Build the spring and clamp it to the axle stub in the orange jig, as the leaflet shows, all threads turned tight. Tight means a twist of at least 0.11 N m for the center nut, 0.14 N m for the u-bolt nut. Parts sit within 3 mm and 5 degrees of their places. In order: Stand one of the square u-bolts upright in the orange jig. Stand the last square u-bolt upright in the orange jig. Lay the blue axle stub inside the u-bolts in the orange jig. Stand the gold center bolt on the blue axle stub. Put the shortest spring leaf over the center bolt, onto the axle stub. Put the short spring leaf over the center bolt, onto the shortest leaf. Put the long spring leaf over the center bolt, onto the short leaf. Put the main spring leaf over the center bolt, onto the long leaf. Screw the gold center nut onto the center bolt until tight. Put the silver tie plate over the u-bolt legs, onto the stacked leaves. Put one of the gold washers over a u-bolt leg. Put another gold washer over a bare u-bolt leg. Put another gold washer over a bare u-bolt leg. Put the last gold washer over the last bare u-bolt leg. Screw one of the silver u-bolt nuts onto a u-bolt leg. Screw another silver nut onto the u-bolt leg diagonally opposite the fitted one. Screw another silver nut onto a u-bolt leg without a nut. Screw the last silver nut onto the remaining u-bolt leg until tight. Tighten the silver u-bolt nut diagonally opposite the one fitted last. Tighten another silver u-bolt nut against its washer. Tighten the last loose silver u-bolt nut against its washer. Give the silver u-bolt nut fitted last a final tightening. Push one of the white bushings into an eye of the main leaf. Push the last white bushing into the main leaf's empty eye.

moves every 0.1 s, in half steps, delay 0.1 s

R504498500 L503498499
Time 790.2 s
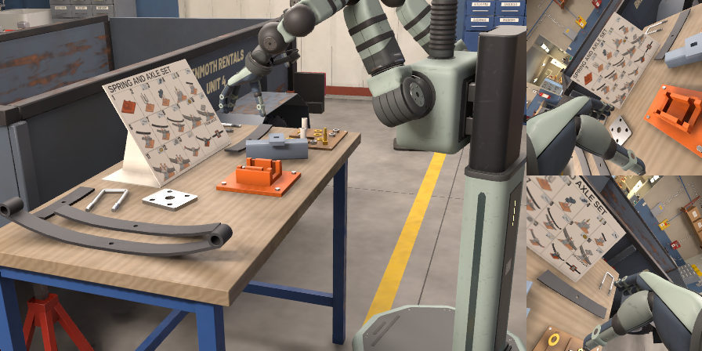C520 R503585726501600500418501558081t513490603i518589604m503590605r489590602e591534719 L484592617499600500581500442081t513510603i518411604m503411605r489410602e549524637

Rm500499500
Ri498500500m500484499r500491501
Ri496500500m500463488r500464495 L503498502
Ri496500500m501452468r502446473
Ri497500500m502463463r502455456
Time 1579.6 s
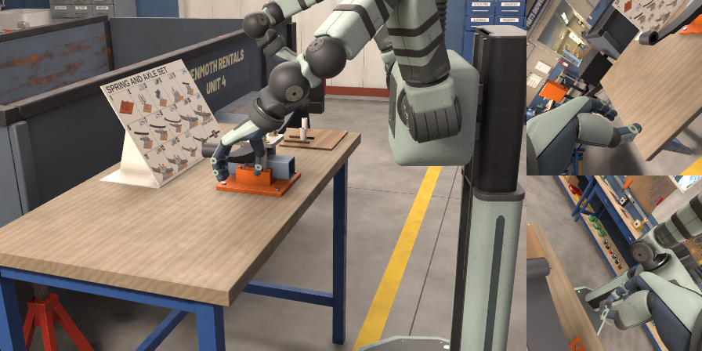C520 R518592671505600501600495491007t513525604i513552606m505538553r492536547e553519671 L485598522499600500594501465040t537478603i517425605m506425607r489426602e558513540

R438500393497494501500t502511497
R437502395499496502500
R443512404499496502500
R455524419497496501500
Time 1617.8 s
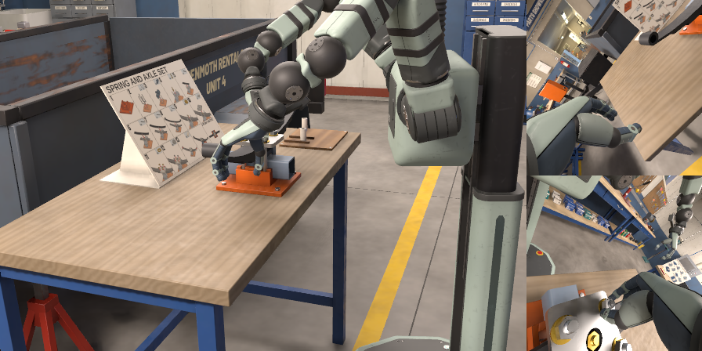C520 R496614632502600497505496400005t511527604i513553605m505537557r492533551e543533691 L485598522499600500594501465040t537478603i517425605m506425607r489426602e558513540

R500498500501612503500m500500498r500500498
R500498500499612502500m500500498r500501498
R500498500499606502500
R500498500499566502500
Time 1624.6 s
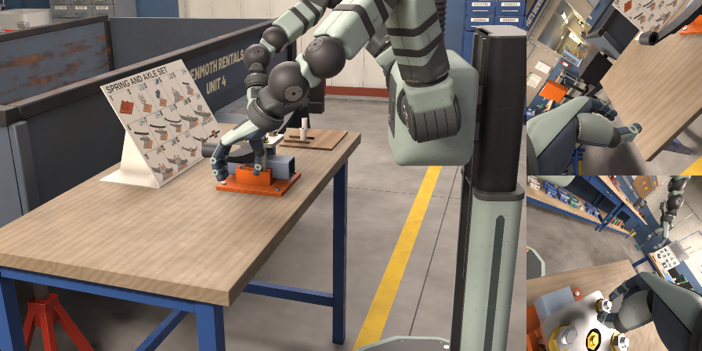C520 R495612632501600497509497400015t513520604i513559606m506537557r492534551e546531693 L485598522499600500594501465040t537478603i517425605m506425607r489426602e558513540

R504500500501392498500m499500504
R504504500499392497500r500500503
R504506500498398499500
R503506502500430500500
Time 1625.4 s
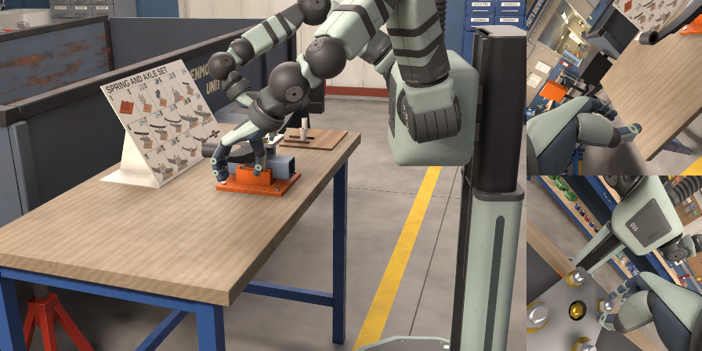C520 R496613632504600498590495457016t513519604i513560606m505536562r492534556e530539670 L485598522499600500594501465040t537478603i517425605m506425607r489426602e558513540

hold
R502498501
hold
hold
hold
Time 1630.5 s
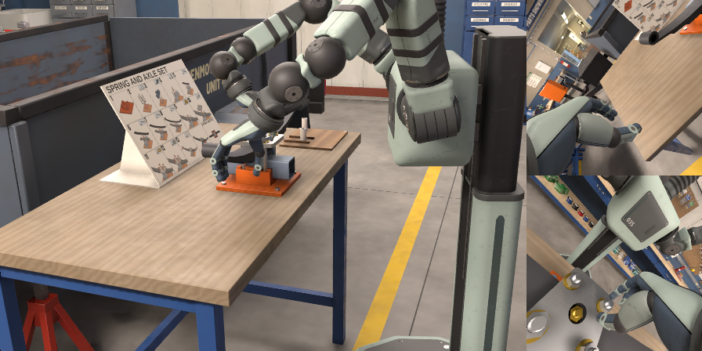C520 R495613632504600499588496453016t513519604i512560605m506536562r492534556e531538671 L485598522499600500594501465040t537478603i517425605m506425607r489426602e558513540

hold
R502498501500500500500
hold
hold
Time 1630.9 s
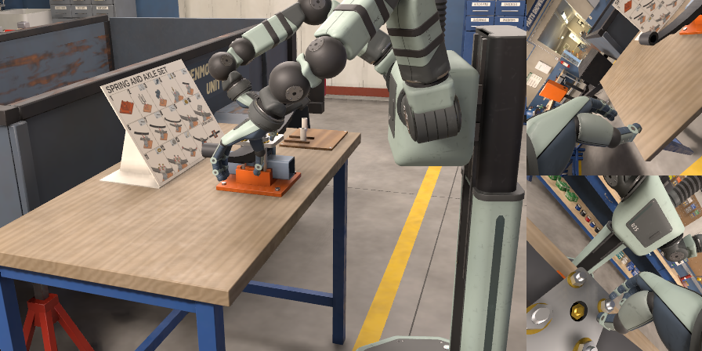C520 R496613632504600499590496457016t513519604i512560605m506536562r492534556e530539670 L485598522499600500594501465040t537478603i517425605m506425607r489426602e558513540

hold
R504500500t500501500i500498500
R504502500498498499500t500504500i500495500
Ri500495500
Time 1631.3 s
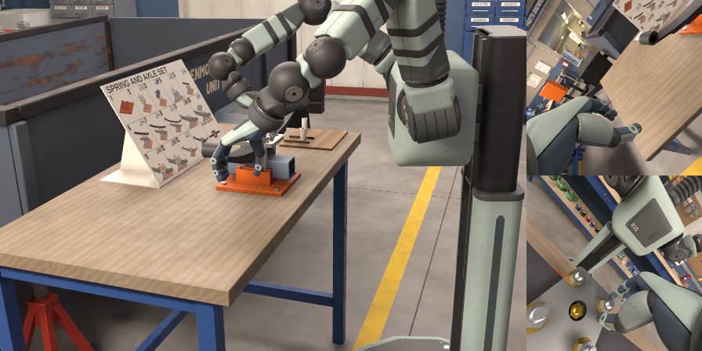C520 R496614632504600499590496458015t513520604i513559605m506536562r492534556e530539670 L485598522499600500594501465040t537478603i517425605m506425607r489426602e558513540

R502500501t500504500i500495500
Rt500504500i501495500
R502498501500504500500i501495500
R503498502500512500500t500499500i500499500
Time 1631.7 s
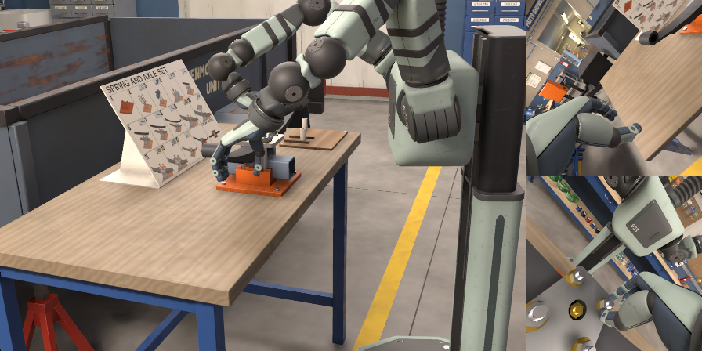C520 R496614632505600498591495458009t513524604i513554606m506536562r492534556e530539670 L485598522499600500594501465040t537478603i517425605m506425607r489426602e558513540

R503500502500524500500t501506498i501493497r500500499
R503500502499556502500t502514496i502487495m500500498r500500497
R502500504499590502500t502519493i503483493m500500497
R504498505500606500500t502518494e545482589
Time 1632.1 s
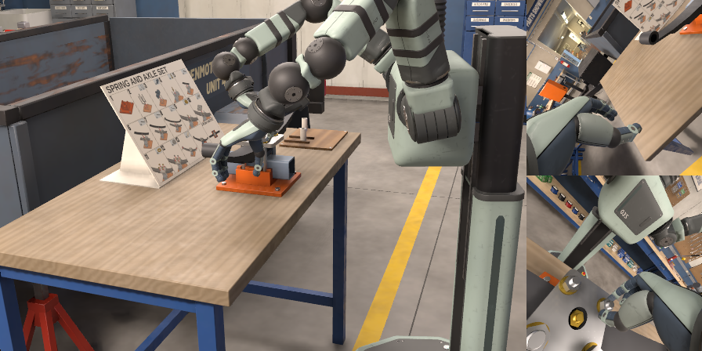C520 R496614632504600497574496433007t512524604i513551605m506536561r492534554e532538675 L485598522499600500594501465040t537478603i517425605m506425607r489426602e558513540

R505498503500610500500m500500497r500500498
R503498502500610500500t504517495m500500497r500500498
R504498500500610500500r500500498
R504498500500610500500m500500497r500500498
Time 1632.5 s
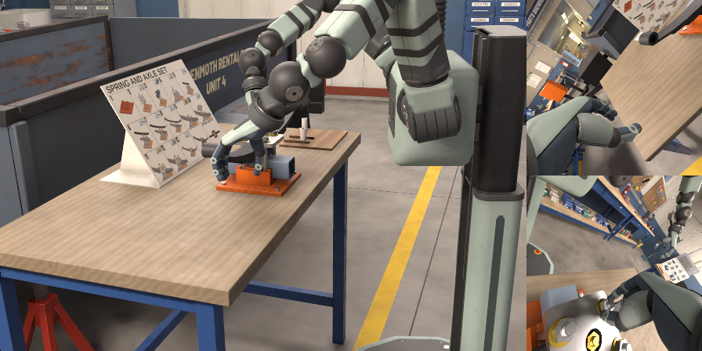C520 R496614632501600496503496400006t511526604i514552605m506536557r492534551e543533692 L485598522499600500594501465040t537478603i517425605m506425607r489426602e558513540

R504498500500610500500
R503500499500610500500t505517494m500500497r500500498
R503498499500602500500
R503498499502564501500
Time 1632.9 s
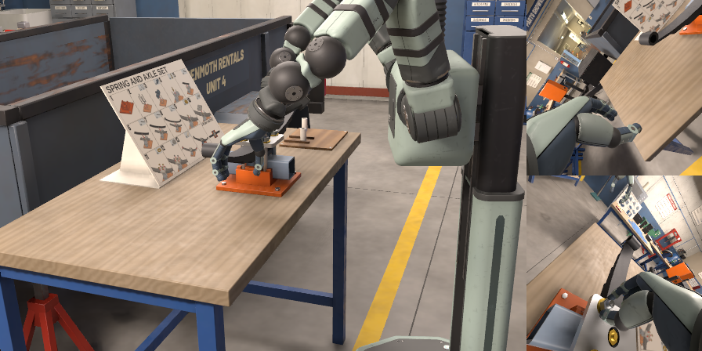C520 R496614632499600497430497428006t511526604i514552605m506536554r492534549e553527694 L485598522499600500594501465040t537478603i517425605m506425607r489426602e558513540

R503498499501524503500t505517494m500501499r500501498
hold
R502498501500500500500
hold
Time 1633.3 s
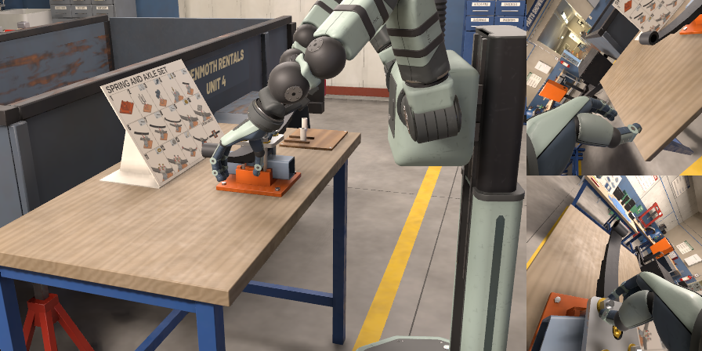C520 R496614632497600498418497443006t513526604i514552605m506537553r492535547e555523689 L485598522499600500594501465040t537478603i517425605m506425607r489426602e558513540

Rt503513496i501487496r500501500
R503498499500498500500t501504499i500496499
R503496499t499500500i500501500r500499500
R503494499500494500500t500499500r500499500
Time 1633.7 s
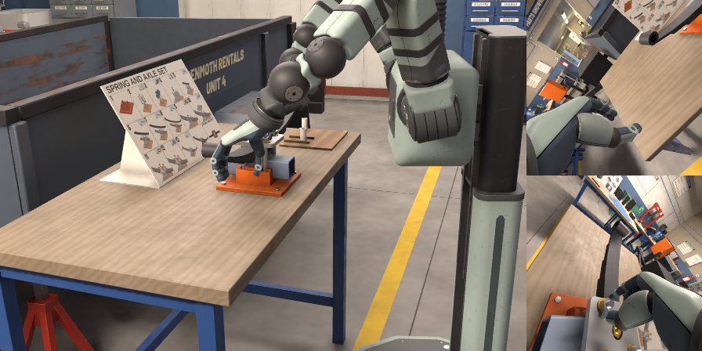C520 R496614632498600498418497443007t513525604i514553605m506537553r492536547e555523689 L485598522499600500594501465040t537478603i517425605m506425607r489426602e558513540

R503492499500484500500t500499500i501500500
R502492501500450500500i500501500e490528541
R501492503500414500500t500497500i500503500
R500496504500394500500t500496500i500504500
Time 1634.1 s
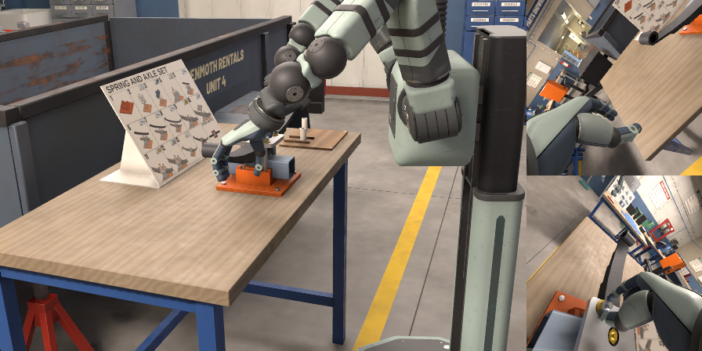C520 R496613632498600498435497424010t513523604i514554605m506537553r492534547e555525693 L485598522499600500594501465040t537478603i517425605m506425607r489426602e558513540

R501498503500390500500i500502500
R502500501500392500500i499502500m500499504r500500504
R503498499500392500500m500500505r500500506
R504500500500392500500i499502500m500501506
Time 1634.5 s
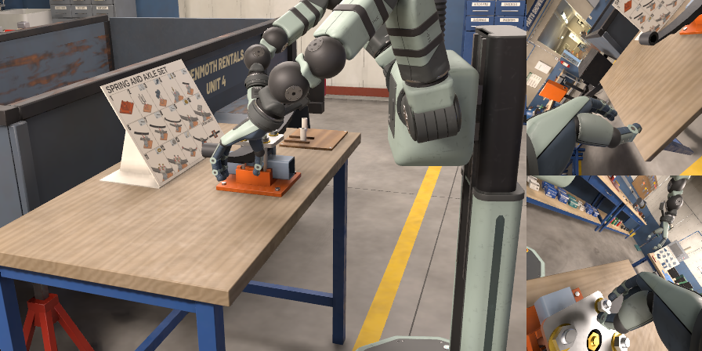C520 R496612632501600497509497400015t512520604i514557605m506537555r492534549e546532694 L485598522499600500594501465040t537478603i517425605m506425607r489426602e558513540

R504502500500392500500m500500505r500500505
R503506502500392500500m500500505
R503506502500398500500
R504504500501430498500
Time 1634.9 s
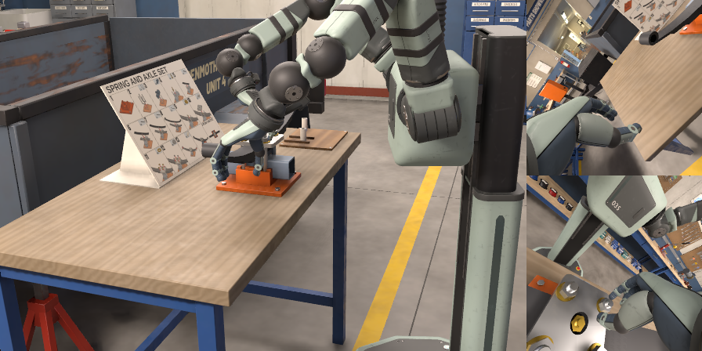C520 R496613632503600497577496437016t512520604i513559605m506537561r492534555e534537679 L485598522499600500594501465040t537478603i517425605m506425607r489426602e558513540

R504502500501468498500
R503500502500490500500
hold
hold
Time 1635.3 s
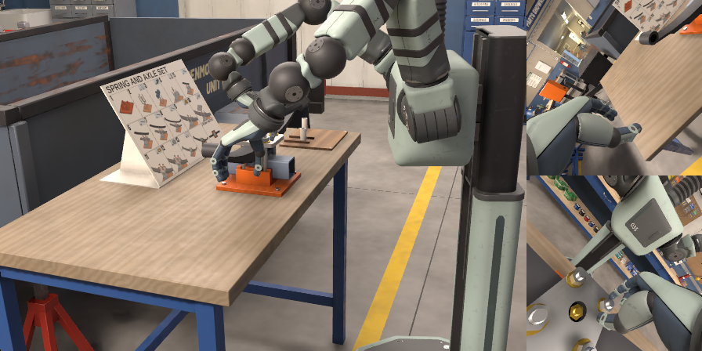C520 R496613632504600498590495457016t512520604i513559605m506537562r492534555e530539670 L485598522499600500594501465040t537478603i517425605m506425607r489426602e558513540

R502500501500500500500
hold
hold
R503498502500498500500t500502500i499498500
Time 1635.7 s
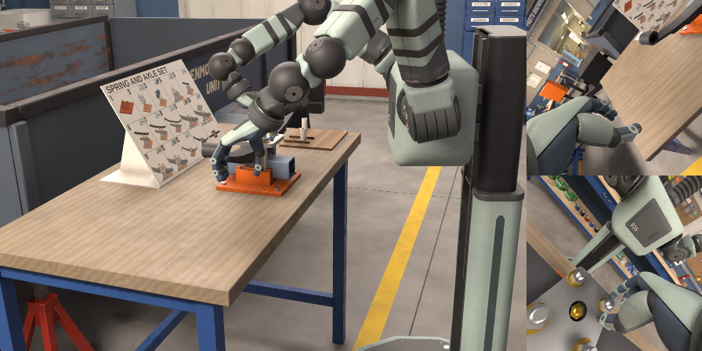C520 R496614632505600498590495457016t512520604i513559605m506537562r492534555e530539670 L485598522499600500594501465040t537478603i517425605m506425607r489426602e558513540

R502500501502496501500t500505500i500495500
R502500501i500495500
Rt500504500i500495500
Rt500504500i500495500
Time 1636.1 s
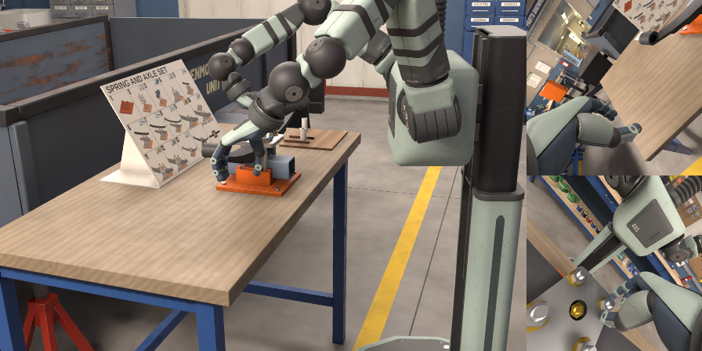C520 R496614632504600499591496459010t513524604i513555605m506537562r492534555e530539669 L485598522499600500594501465040t537478603i517425605m506425607r489426602e558513540

R503498502500504500500
R503500502500512500500i501496499
R502500501499522502500t501509497i502490496m500500498r500500499
R502500501499554502500t502516494i503484493m500500497r500500497
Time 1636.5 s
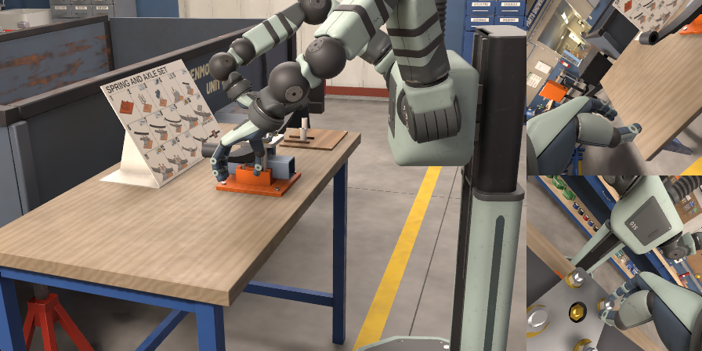C520 R496614632504600499588496453008t512524605i513553606m506537562r492534555e531538670 L485598522499600500594501465040t537478603i517425605m506425607r489426602e558513540

R503500502498586499500t503518493i503483493
R505498503498602499500t503518494m500500497
R505498503500604500500i502484494m500500497r500500498e551484583
R503498502499604502500r500500498
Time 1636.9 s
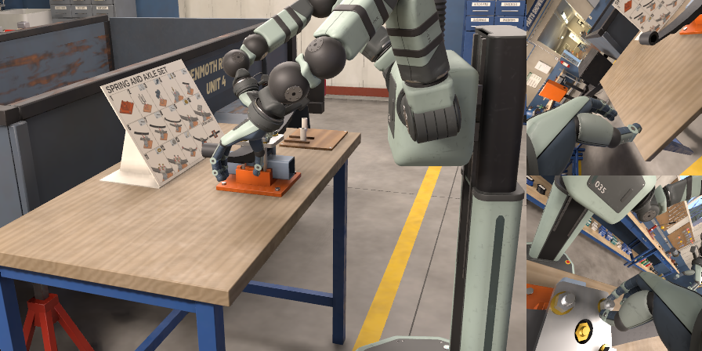C520 R496614632503600497553496415006t512526604i514552605m506537559r492534552e536536683 L485598522499600500594501465040t537478603i517425605m506425607r489426602e558513540

R503498502499596502500t504518494m500500497r500500498
R503498502500562500500
R502498501m500500498r500500498
Rt504517494m500500498
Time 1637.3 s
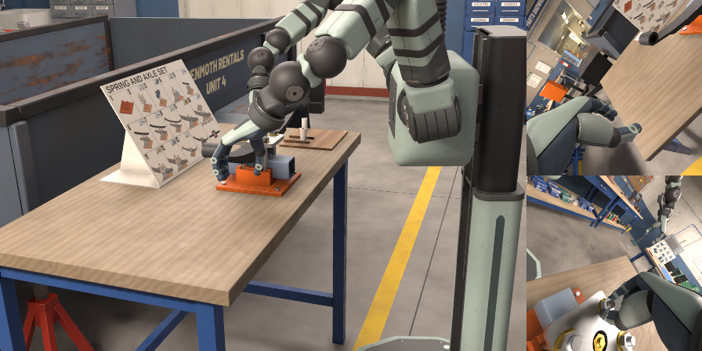C520 R496614632501600497491497400006t512526604i513552605m506537555r492534550e547532695 L485598522499600500594501465040t537478603i517425605m506425607r489426602e558513540

hold
Rm500500498r500501498
hold
R503498499
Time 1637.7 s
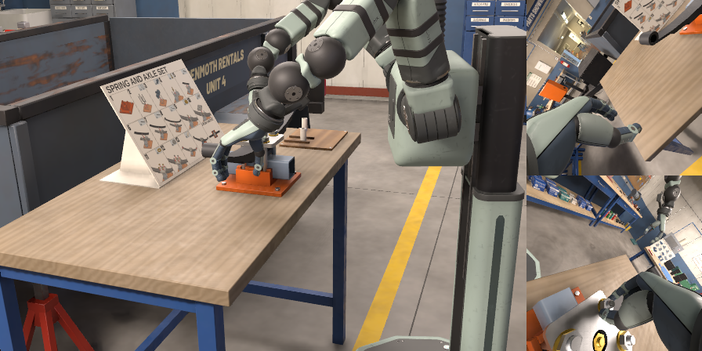C520 R496614632501600497491497400006t513526604i513552605m506537553r492535548e547532695 L485598522499600500594501465040t537478603i517425605m506425607r489426602e558513540

hold
R503498499
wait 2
Rt502516494i503484494m500501500r499501499
R503496499t501508498i501492498
R503494499500498500500t500499500i499500500m500499500r500499500
R503494499500494500500i500501500m500499500r501499501
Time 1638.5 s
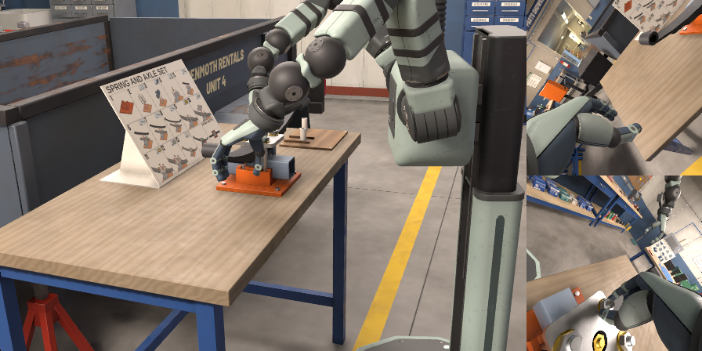C520 R496614632501600497491497400007t513526604i513552605m506538553r491536547e547532695 L485598522499600500594501465040t537478603i517425605m506425607r489426602e558513540

R502492501499486502500
R502492501499458502500t500500499i500501500
R502492501500430500500t500499500i500502500
R500496500501418498500t500496500i500504500
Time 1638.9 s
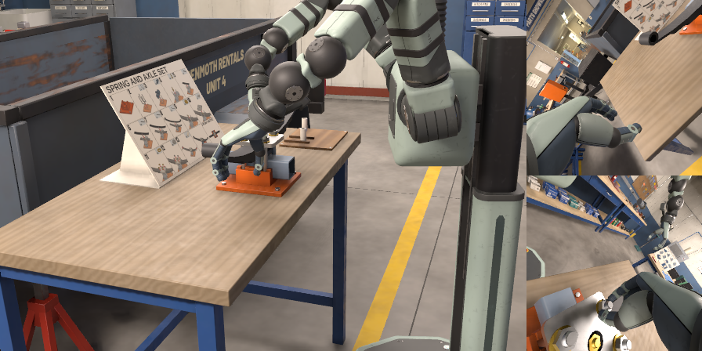C520 R496612632501600496506496400009t513524604i513554605m506537553r492535547e545533693 L485598522499600500594501465040t537478603i517425605m506425607r489426602e558513540

R500500500500416500500i500504500m500500503r500499502
R502504501500414500500m500500505r500499505
R503506502500420500500i500502500m500499506
R504506500500446500500m499500505r499499505
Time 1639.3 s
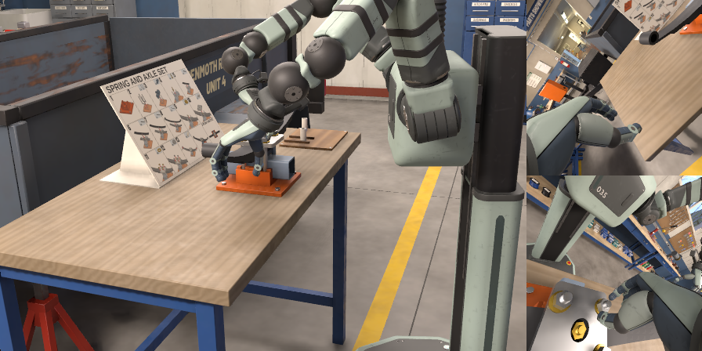C520 R496612632503600497563496422014t513521604i513558605m506537555r492534549e535536682 L485598522499600500594501465040t537478603i517425605m506425607r489426602e558513540

R503502502500472500500m499500505r499500504
R502500504
R503500502502498501500
hold
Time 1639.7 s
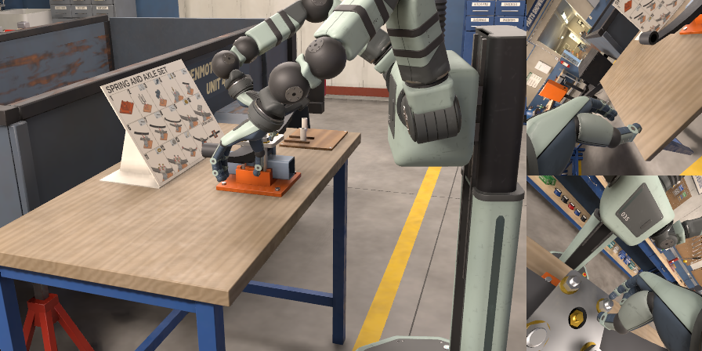C520 R496613632504600498581495442015t513520604i513559605m505536561r491534554e532538675 L485598522499600500594501465040t537478603i517425605m506425607r489426602e558513540

R502498501500500500500
hold
hold
hold
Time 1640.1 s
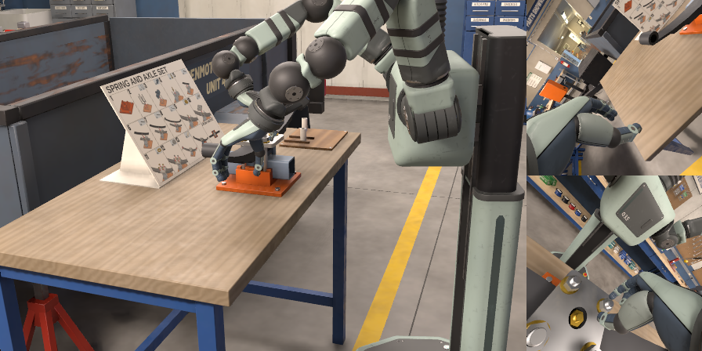C520 R496613632504600498581496442015t513520604i513559605m505536562r491534555e532538675 L485598522499600500594501465040t537478603i517425605m506425607r489426602e558513540

hold
R502502501500484500500t500502500i500497500
R502504501500470500500t500504500i500495500
R503504499500476500500
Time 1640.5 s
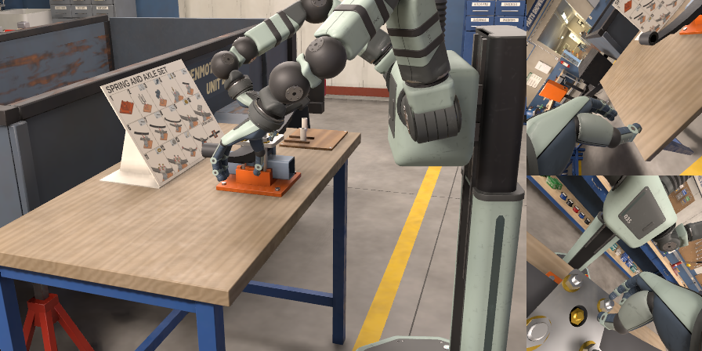C520 R496614632504600498585496448014t513521604i513558605m505536562r491534555e532538674 L485598522499600500594501465040t537478603i517425605m506425607r489426602e558513540

Rt500504500i500495500
Ri500495500
Rt500503500i500495500
Rt501500500i500498499
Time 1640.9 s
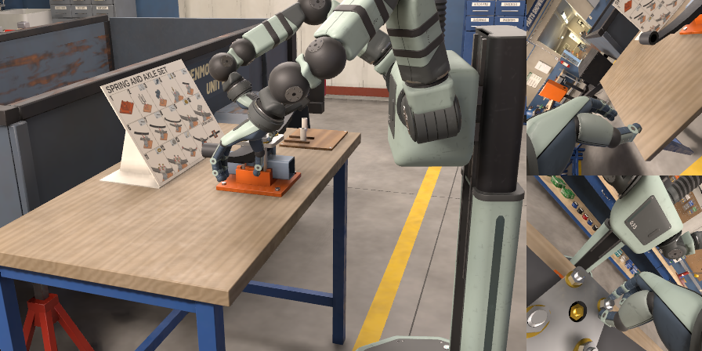C520 R496614632504600498589496454008t512524604i513554606m505536562r491534555e531539671 L485598522499600500594501465040t537478603i517425605m506425607r489426602e558513540

R503498502500502500500t501513496i502487495m500500499r500500499
R503500502500506500500t503525490i505475488m500500497r500500497
R503500502500516500500t504533484i506469483
R503498502499552502500m500500497
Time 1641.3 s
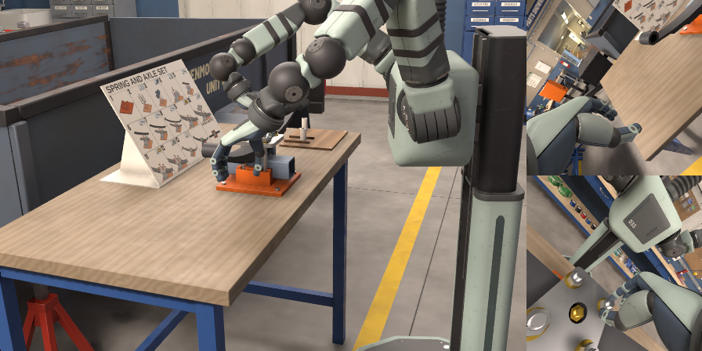C520 R496614632504600499587496451006t512525604i513551605m505537560r491534554e531539671 L485598522499600500594501465040t537478603i517425605m506425607r489426602e558513540

R501498503499588502500m500500497r500500498
R502498504498604499500r500500498e541488591
R503498502498600499500t507531484m500500497r500500498
R502498501500562500500
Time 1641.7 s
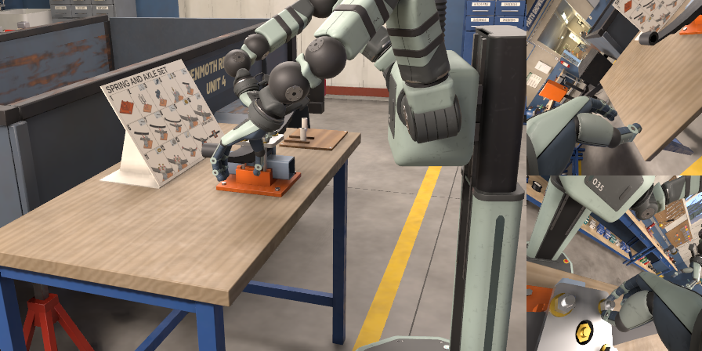C520 R496614632503600497543496410005t508527603i514551605m505537557r491534551e537536685 L485598522499600500594501465040t537478603i517425605m506425607r489426602e558513540

R501498498499522502500t510531485m500500498r500501498
Rt511530485i505470483m500500498
R502498501500500500500
R502498501t511531485m500501498r500501498
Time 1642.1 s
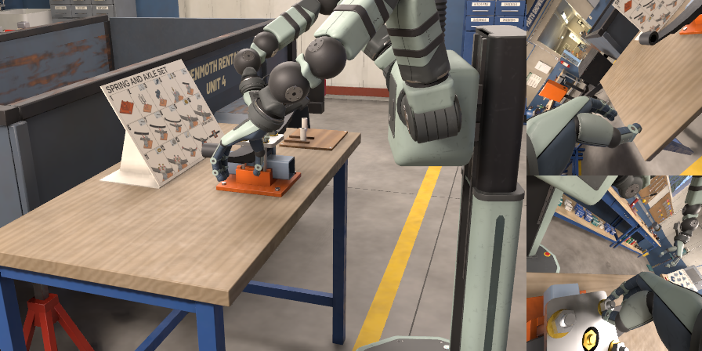C520 R496614632502600496525496403004t508527603i514551605m505537555r491535549e541535691 L485598522499600500594501465040t537478603i517425605m506425607r489426602e558513540

hold
Rt511532484i505471484
R503498499500504500500
R502498501500516500500
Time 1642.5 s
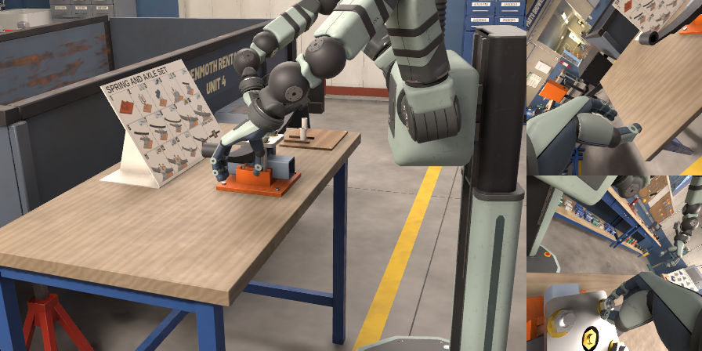C520 R496614632502600496525496403005t510526604i514551605m505538553r491536547e541535691 L485598522499600500594501465040t537478603i517425605m506425607r489426602e558513540

R502498501499522502500
R503498502499516502500
hold
hold
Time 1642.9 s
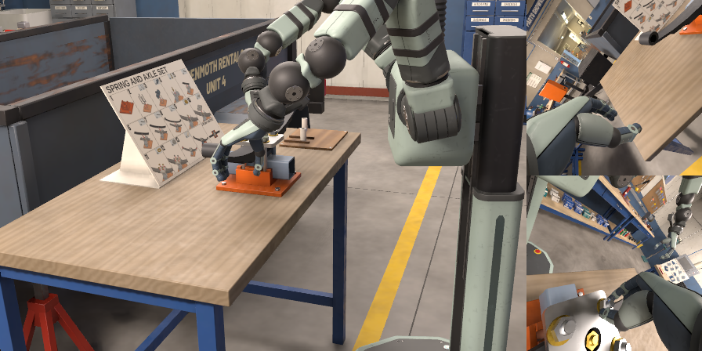C520 R496614632501600496514496401006t513526604i513551605m505538553r491536547e543534693 L485598522499600500594501465040t537478603i517425605m506425607r489426602e558513540

R503498499500538500500
R503498502500572500500
R506498502500556500500
hold
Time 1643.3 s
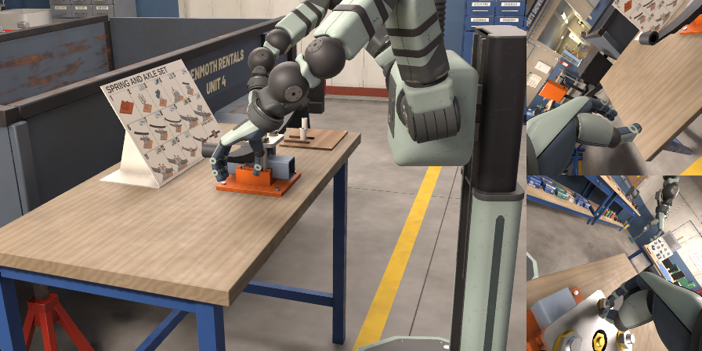C520 R496614632500600496483496402005t513526604i513551605m505538553r491536547e547532696 L485598522499600500594501465040t537478603i517425605m506425607r489426602e558513540

hold
hold
R503498499500538500500
R504498500500572500500
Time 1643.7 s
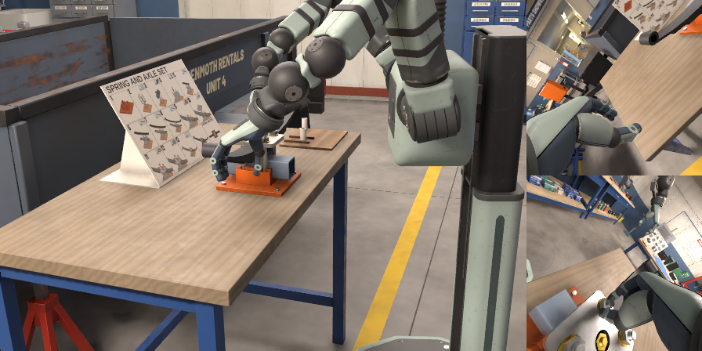C520 R496614632500600497479497402006t513526604i513551605m505538553r491536547e548531696 L485598522499600500594501465040t537478603i517425605m506425607r489426602e558513540

R504498500499556502500
hold
R503498499500504500500
hold
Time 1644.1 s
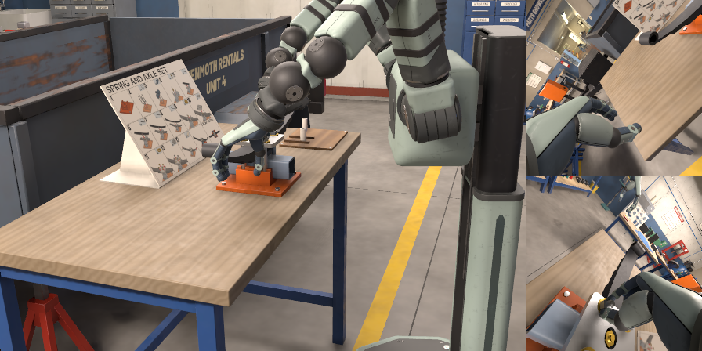C520 R496614632499600497447497415005t512526604i513551605m505538553r491536547e552529696 L485598522499600500594501465040t537478603i517425605m506425607r489426602e558513540

hold
R503498499500540500500
R503498499500572500500e512474470
R506498499500556500500
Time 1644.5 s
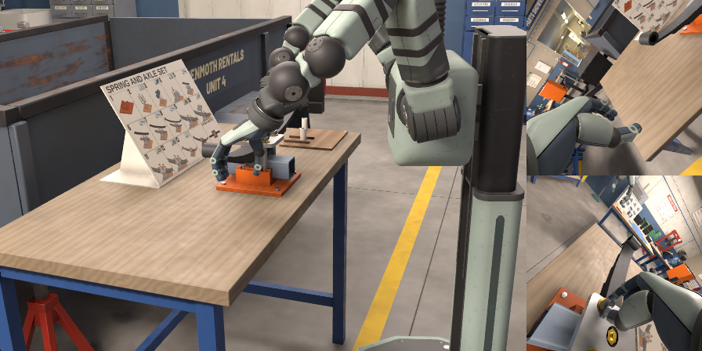C520 R496614633498600497433497426005t512526604i513551605m505538553r491536547e553527695 L485598522499600500594501465040t537478603i517425605m506425607r489426602e558513540

hold
Rt510531484
hold
R503498499502502501500
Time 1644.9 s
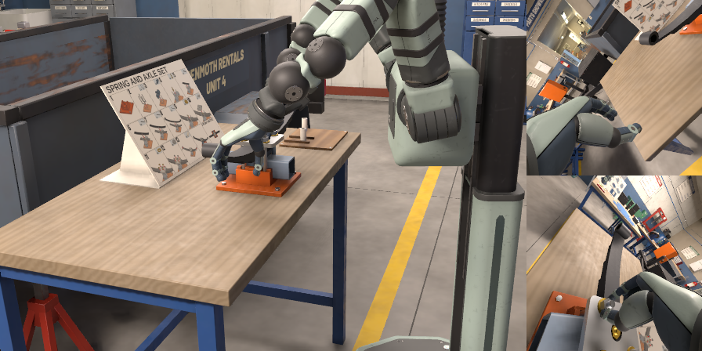C520 R496614633498600498421497438005t511526604i514551605m505538553r491536547e554525692 L485598522499600500594501465040t537478603i517425605m506425607r489426602e558513540

R503498499502506501500
R503498499500510500500
hold
R503498499500504500500
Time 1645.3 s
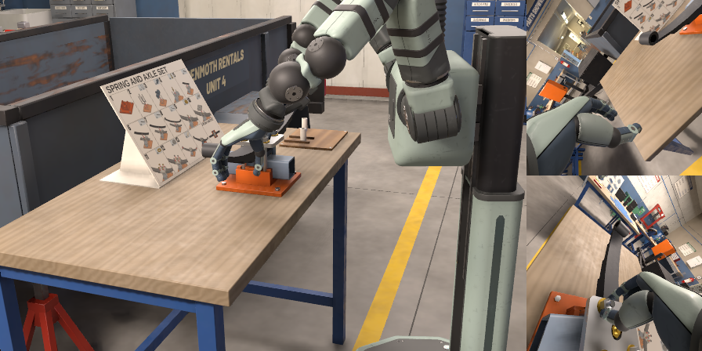C520 R496614633498600498419497442005t511526604i514551605m505538553r491536547e554524691 L485598522499600500594501465040t537478603i517425605m506425607r489426602e558513540

Rt511532483
hold
Rt508524490i504477489
R507496497t502509498i501492498
